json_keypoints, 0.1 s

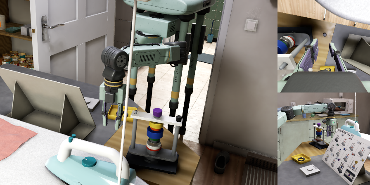R 808 179 147, 0 0 -100, 30 -95 0, 34. Camera 1670 732 760, -80 -42 -43, -50 86 8
{"arm": {"points": [808.8, 178.7, 267.4, 800.3, 204.7, 147.5, 816.6, 152.8, 147.4]}}

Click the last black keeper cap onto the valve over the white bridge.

{"arm": {"points": [809.8, 175.5, 210.6, 801.8, 201.1, 90.6, 818.1, 149.2, 90.7]}}
